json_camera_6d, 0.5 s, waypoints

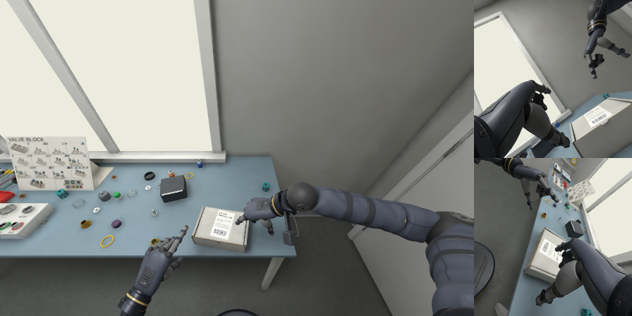R 58 234 534, 0 76 65, -96 -19 22, 72, tips 15 -12 123, 15 106 123, 6 43 74, -10 40 66, -21 39 60. L -172 276 499, 31 -9 95, -20 97 16, 71, tips 15 12 123, 15 -105 124, 7 -44 74, -10 -41 66, -21 -39 60. Base. Camera 721, 0 -76 -65
{"right": {"position": [0.058, 0.234, 0.534], "rotation": [-0.289, 0.618, -0.731, -0.957, -0.190, 0.218], "gripper": 0.072, "thumb": [0.015, -0.012, 0.123], "index": [0.015, 0.106, 0.123], "middle": [0.006, 0.043, 0.074], "ring": [-0.010, 0.040, 0.066], "little": [-0.021, 0.039, 0.060]}, "left": {"position": [-0.172, 0.276, 0.499], "rotation": [0.929, 0.240, -0.282, -0.202, 0.967, 0.158], "gripper": 0.071, "thumb": [0.015, 0.012, 0.123], "index": [0.015, -0.105, 0.124], "middle": [0.007, -0.044, 0.074], "ring": [-0.010, -0.041, 0.066], "little": [-0.021, -0.039, 0.060]}, "base": [0.000, 0.000, 0.000]}

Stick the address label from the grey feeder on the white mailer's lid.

{"right": {"position": [0.058, 0.234, 0.534], "rotation": [-0.289, 0.618, -0.731, -0.957, -0.190, 0.218], "gripper": 0.072, "thumb": [0.015, -0.012, 0.123], "index": [0.015, 0.106, 0.124], "middle": [0.006, 0.043, 0.074], "ring": [-0.010, 0.040, 0.065], "little": [-0.021, 0.039, 0.059]}, "left": {"position": [-0.172, 0.276, 0.498], "rotation": [0.929, 0.241, -0.282, -0.202, 0.966, 0.159], "gripper": 0.071, "thumb": [0.015, 0.012, 0.123], "index": [0.015, -0.106, 0.124], "middle": [0.007, -0.043, 0.074], "ring": [-0.010, -0.041, 0.066], "little": [-0.021, -0.039, 0.060]}, "base": [0.000, 0.000, 0.000]}
